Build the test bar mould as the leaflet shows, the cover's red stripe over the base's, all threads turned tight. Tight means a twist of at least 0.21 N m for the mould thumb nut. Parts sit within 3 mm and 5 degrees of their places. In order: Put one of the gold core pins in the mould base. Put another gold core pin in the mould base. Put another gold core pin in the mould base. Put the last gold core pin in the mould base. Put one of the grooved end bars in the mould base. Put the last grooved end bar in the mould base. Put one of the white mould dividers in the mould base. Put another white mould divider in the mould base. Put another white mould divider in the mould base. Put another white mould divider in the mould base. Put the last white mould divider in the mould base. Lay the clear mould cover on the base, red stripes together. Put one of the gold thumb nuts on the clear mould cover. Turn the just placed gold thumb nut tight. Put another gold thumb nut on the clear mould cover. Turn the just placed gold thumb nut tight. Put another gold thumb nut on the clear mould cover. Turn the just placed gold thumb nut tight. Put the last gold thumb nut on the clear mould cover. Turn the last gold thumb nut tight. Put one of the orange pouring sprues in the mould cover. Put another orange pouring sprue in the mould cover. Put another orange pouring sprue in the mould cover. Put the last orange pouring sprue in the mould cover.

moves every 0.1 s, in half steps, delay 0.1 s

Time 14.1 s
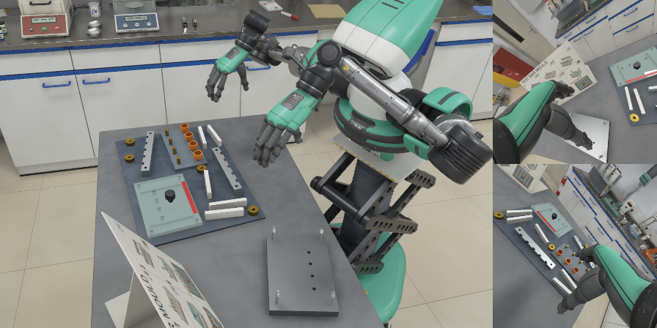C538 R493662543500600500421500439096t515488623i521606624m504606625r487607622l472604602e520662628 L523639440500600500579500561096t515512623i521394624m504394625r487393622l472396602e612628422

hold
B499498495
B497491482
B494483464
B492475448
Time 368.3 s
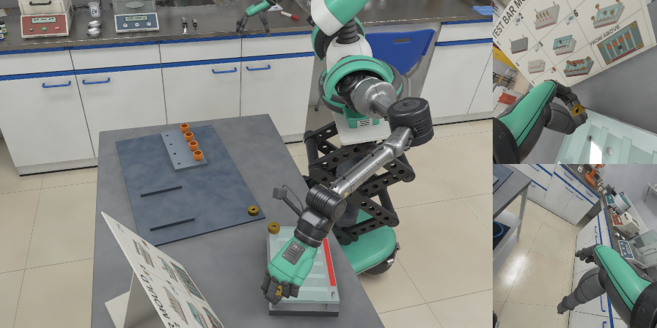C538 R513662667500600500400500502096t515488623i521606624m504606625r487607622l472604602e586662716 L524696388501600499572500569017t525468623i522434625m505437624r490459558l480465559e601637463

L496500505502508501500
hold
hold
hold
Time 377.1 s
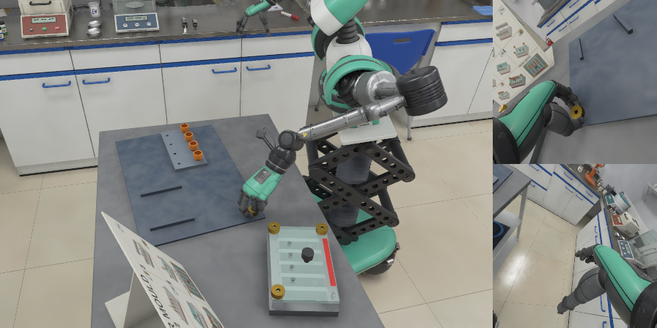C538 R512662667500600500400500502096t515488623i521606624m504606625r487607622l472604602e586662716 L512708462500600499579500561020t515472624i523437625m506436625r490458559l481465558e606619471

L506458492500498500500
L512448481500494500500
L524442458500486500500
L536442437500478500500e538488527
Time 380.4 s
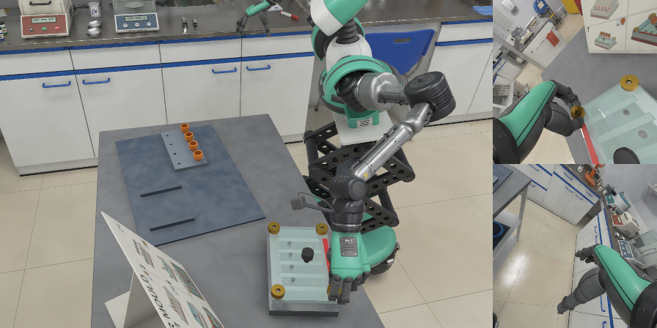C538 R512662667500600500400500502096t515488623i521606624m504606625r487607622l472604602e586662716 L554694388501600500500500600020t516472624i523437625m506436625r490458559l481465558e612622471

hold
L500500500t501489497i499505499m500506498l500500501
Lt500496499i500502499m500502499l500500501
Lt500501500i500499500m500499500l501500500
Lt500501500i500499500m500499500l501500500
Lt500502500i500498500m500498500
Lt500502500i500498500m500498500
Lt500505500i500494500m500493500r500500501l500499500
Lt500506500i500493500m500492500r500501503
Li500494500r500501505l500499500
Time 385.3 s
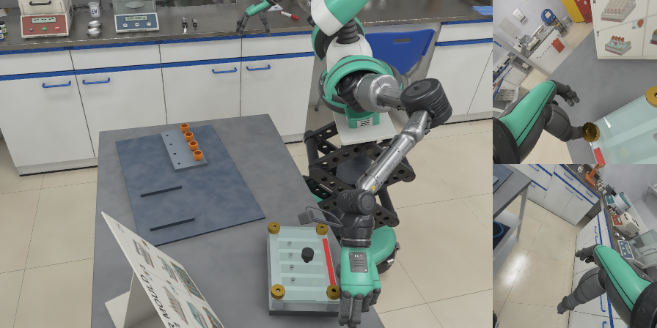C538 R513662667500600500400500501096t515488623i521606624m504606625r487607622l472604602e586662716 L555695375501600492500508600043t506484624i523425626m507426625r490460566l479461560e608627468

L461500531t507495500
L480502546t509501501
L504504545t508508502
L524504536t504514503
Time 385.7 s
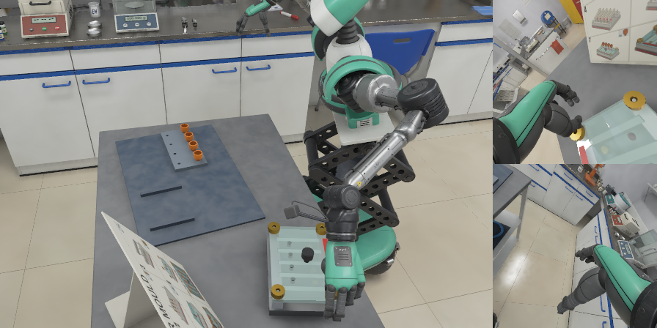C538 R512662667500600500400500502096t515488623i521606624m504606625r487607622l472604602e586662716 L550694382500600491501509600028t519469622i523425626m507426625r490460566l479461560e608624469

L535504519t499516503
L541504500t495514501
L539502480t492509500
L530502465t491501500
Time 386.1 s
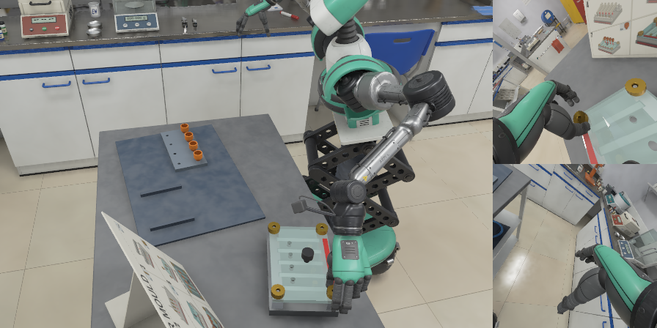C538 R512662668500600500400500502096t515488623i521606624m504606625r487607622l472604602e586662716 L556695383500600491500509600051t520491625i523425626m507426625r490460566l479461560e612623471

L509500458t492494500
L481500459t495489500
L460500476t500488500
L451502503t505488500
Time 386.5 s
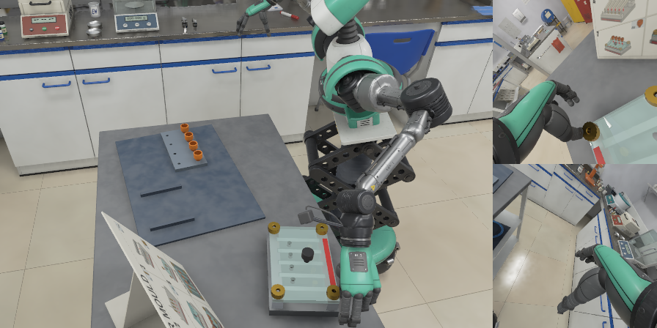C538 R513662667500600500400500501096t515488623i521606624m504606625r487607622l472604602e586662716 L555694376501600491500509600044t506484624i523425626m507426625r490460566l479461560e608627468

L460502528t509493500
L480502546t509500500
L506502546t507506501
L526502535t503510502
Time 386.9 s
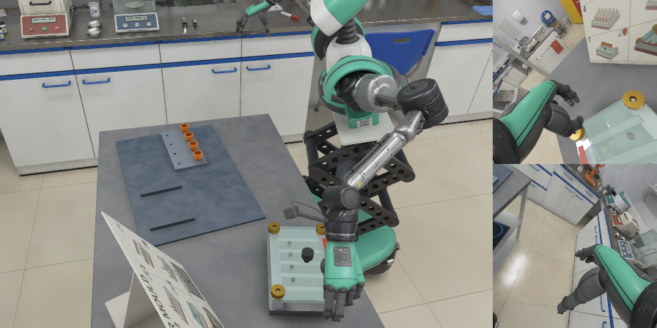C538 R512662667500600500400500502096t515488623i521606624m504606625r487607622l472604602e586662716 L549694381500600491501509600029t518470622i523425626m507426625r490460566l479461560e607626468

L536502518t498512502
L539502499t494511501
L538502499t492508501
L532502516t491501500
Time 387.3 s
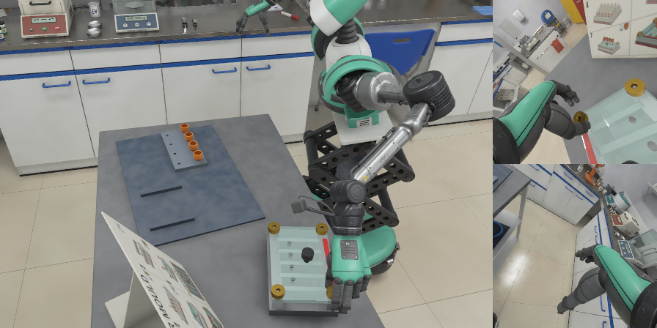C538 R512662667500600500400500502096t515488623i521606624m504606625r487607622l472604602e586662716 L556695384500600491500509600048t521488625i523425626m507426625r490460566l479461560e612622471

L517502527503504499500t491496500
L496502520507512499500t493496499
L479504508511518500500t497496500
L473504502513520499500t502497500
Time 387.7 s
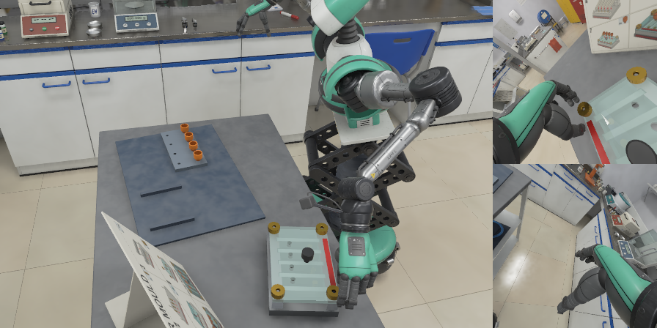C538 R513662667500600500400500502096t515488623i521606624m504606625r487607622l472604602e586662716 L557695387500600494505506600043t512484624i523425626m507426625r490460566l479461560e615621473

L480502500511516500500t503498500
L488500502t506498500
Lt508497500
Lt510497500
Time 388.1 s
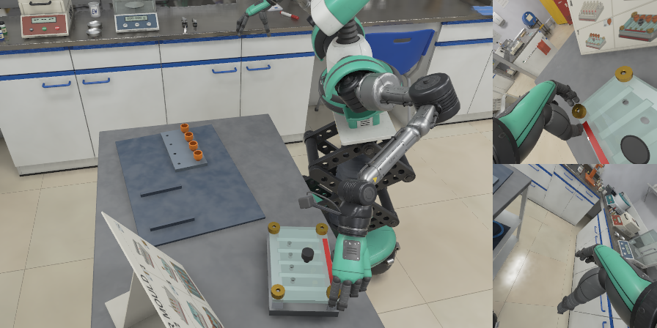C538 R513662667500600500400500502096t515488623i521606624m504606625r487607622l472604602e586662716 L555696388501600500514500599042t509482624i523425626m507426625r490460566l479461560e615624472

L493498501t511497500
L494498499t512497500
L497496492495492502500t513496500
L501494483490484502500t514496500
L503494477488478502500t514493500
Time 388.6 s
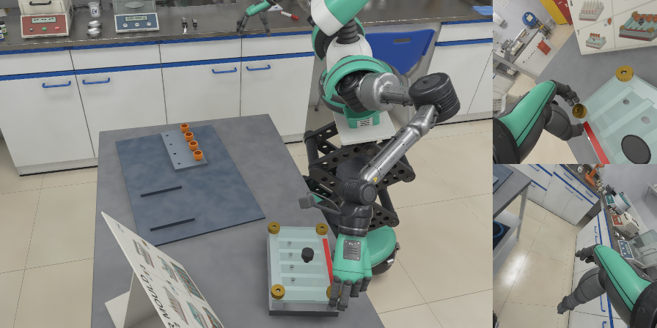C538 R513662667500600500400500502096t515488623i521606624m504606625r487607622l472604602e586662716 L555695387501600498512502599044t510485624i523425626m507426625r490460566l479461560e614623472

L507496475488478502500t507496500
L512498466491486501500t499496500
L512498457t497492500
L494500452t496486499
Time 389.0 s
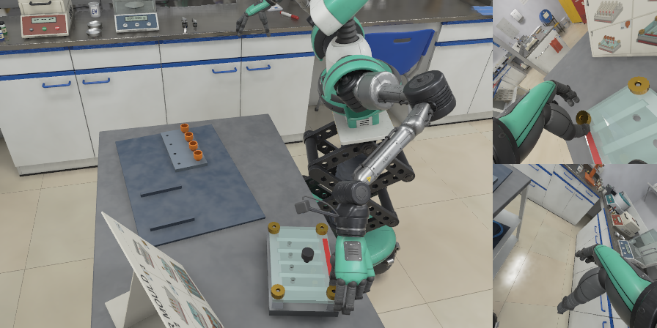C538 R512663668500600499400500502096t515488623i521606624m504606625r487607622l472604602e586662716 L555694382500600492501508600053t521494625i523425626m507426625r490460566l479461560e611624470

L473502456t496477499
L457504477t501469499
L451502503t513465499
L462502532t517477498
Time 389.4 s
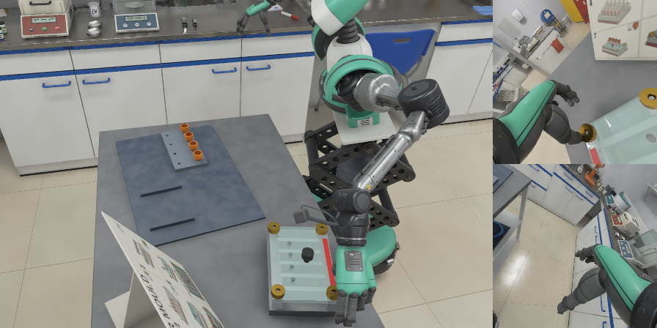C538 R513662667500600500400500501096t515488623i521606624m504606625r487607622l472604602e586662716 L553694376500600491501509600038t505478623i523425626m507426625r490460566l479461560e606627467

L494500545t508496499
L521494537t500510502
L532496522t497514503
L537500505t495513502
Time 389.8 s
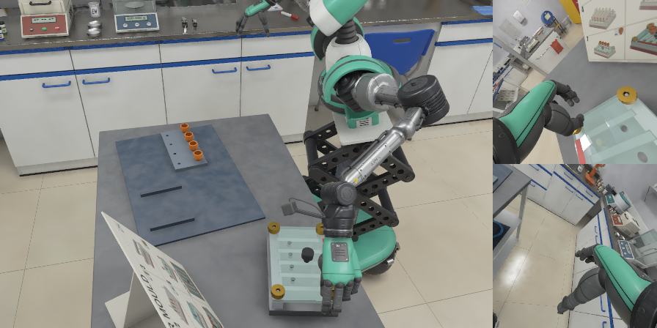C538 R512662668500600500400500502096t515488623i521606624m504606625r487607622l472604602e586662716 L550694384500600490501510600030t521471623i523425626m507426625r490460566l479461560e610623470

L540504489t493510501
L538504468t491505500
L531502452t490499499
L506502446t488491499
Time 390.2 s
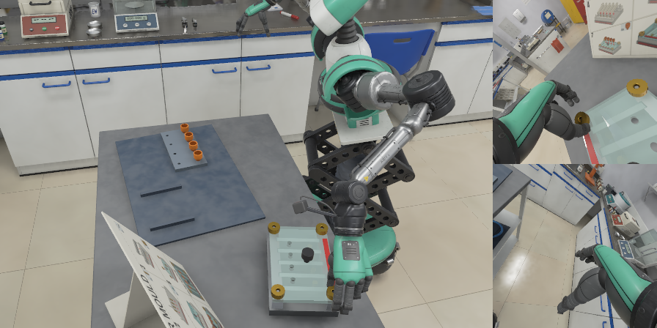C538 R512663668501600500400501502096t515488623i521606624m504606625r487607622l472604602e586662716 L555694382499600491500509600054t523495625i523425626m507426625r490460566l479461560e611624470

L479502452t488482500
L461502475t488472499
L458502497t491463498
L474502519t496458497
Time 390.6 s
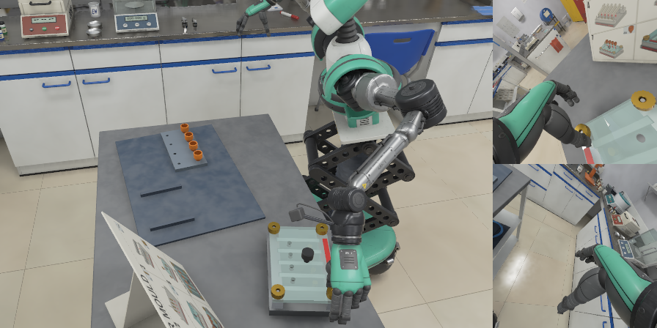C538 R513663668500600499400500502096t515488623i521606624m504606625r487607622l472604602e586662716 L550694378500600492500508600062t513503624i523425626m507426625r490460566l479461560e606627467

L501502539t496469495
L524498541
L538496529t500497499
L543496506t497508503
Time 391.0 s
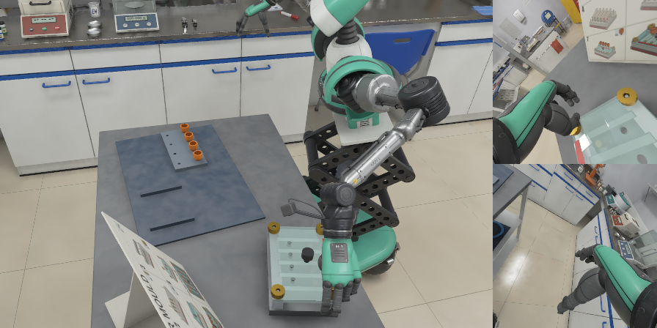C538 R512662667500600500400500502096t515488623i521606624m504606625r487607622l472604602e586662716 L550695384500600491500509600016t516456618i523425626m507426625r490460566l479461560e610623470

L544496495t493517505
L542496509t488523506
L533498529t483528506
L512500533507508499500t481535507
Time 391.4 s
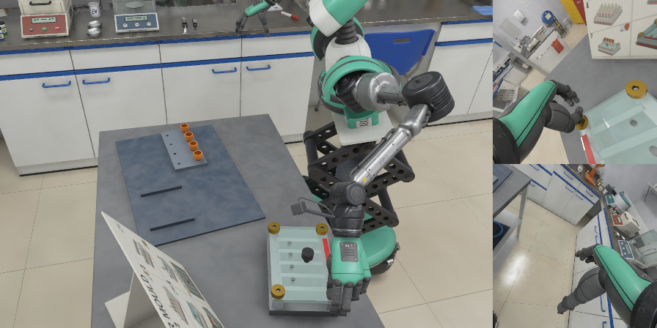C538 R512662667501600500400501502096t515488623i521606624m504606625r487607622l472604602e586662716 L554695383500600490500510600012t524453616i523425626m507426625r490460566l479461560e612622471

L487512520512516498500t488536506
L474514500513520499500t500515502
L473506497513520499500t507498501
L485500500t508492500
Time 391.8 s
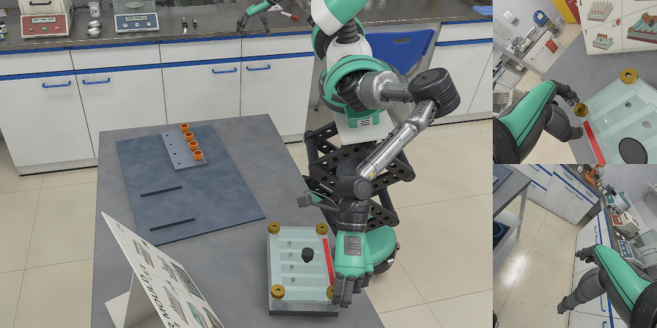C538 R512662667500600500400500502096t515488623i521606624m504606625r487607622l472604602e586662716 L554695388500600497510503599049t506490624i523425626m507426625r490460566l479461560e614623472

Lt511489500
Lt513489500
L498500499500500500500t503497500
L501500498t499500500
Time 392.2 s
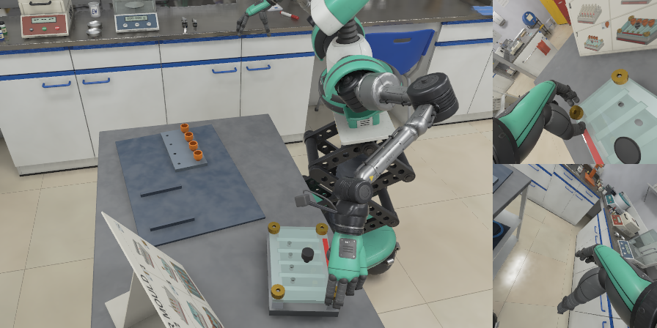C538 R512662667500600500400500502096t515488623i521606624m504606625r487607622l472604602e586662716 L552695388500600500514500599039t517480624i523425626m507426625r490460566l479461560e614624471

hold
hold
hold
L496498500
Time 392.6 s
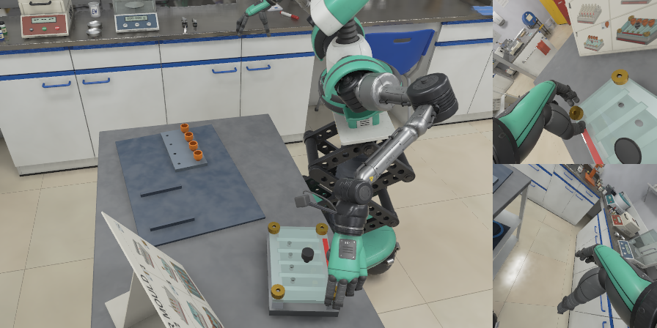C538 R513662667500600500400500502096t515488623i521606624m504606625r487607622l472604602e586662716 L553695388500600500514500599040t515480624i523425626m507426625r490460566l479461560e614624471

L491498501
L494492499
L498484499
L500478500
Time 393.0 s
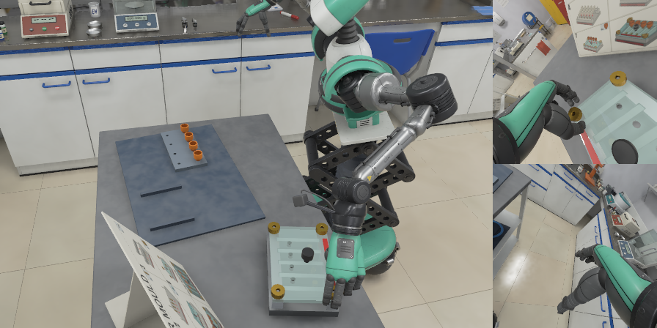C538 R512662667500600500400500502096t515488623i521606624m504606625r487607622l472604602e586662716 L551694388500600500514500599040t515480624i523425626m507426625r490460566l479461560e613623471

L500476500
L500484500
hold
hold
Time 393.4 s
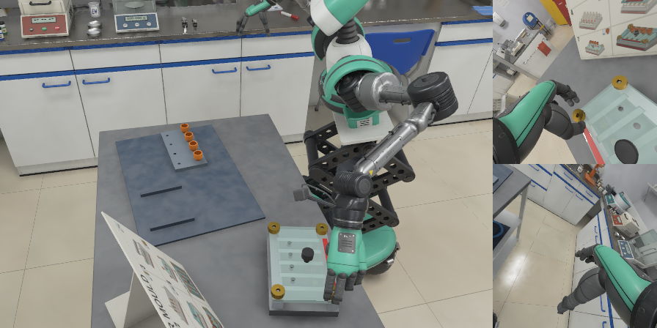C538 R512662667500600500400500502096t515488623i521606624m504606625r487607622l472604602e586662716 L551691388500600500514500599040t515480624i523425626m507426625r490460566l479461560e614623472

hold
L511496500t500503500i500498499m500498500
L517492501
L515492500t500502500i500499500
hold
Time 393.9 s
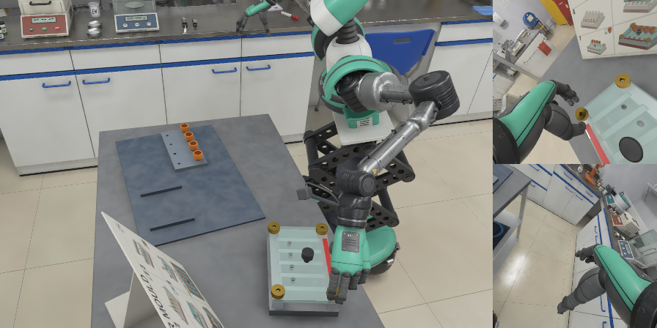C538 R513662667500600500400500502096t515488623i521606624m504606625r487607622l472604602e586662716 L554690388500600500514500599044t515483624i523424625m507424625r490460566l479461560e615622472

hold
hold
L500512500t500498500i500501500m500501500
L500524500t501493499i500504499m499504499r500500499l500500499
L500528500t500498500i500501500m500501500r499500500l500499500
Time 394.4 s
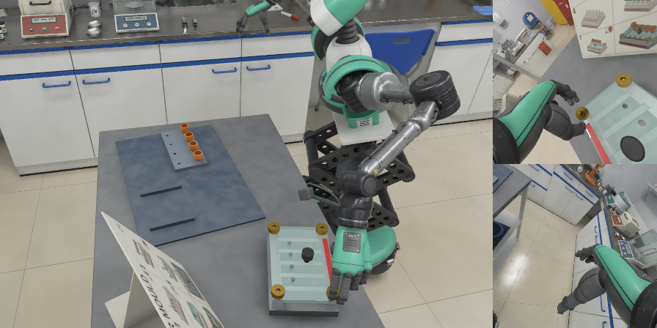C538 R512662667500600500400500502096t515488623i521606624m504606625r487607622l472604602e586662716 L554692388500600500514500599040t515480624i523426625m506425625r490460566l479461559e615623472

L500522500t500494499i500504499m500503499r500500499l500500499
L500514500t499502501i500499501m500499501r500500501l500500501
L500508500
hold
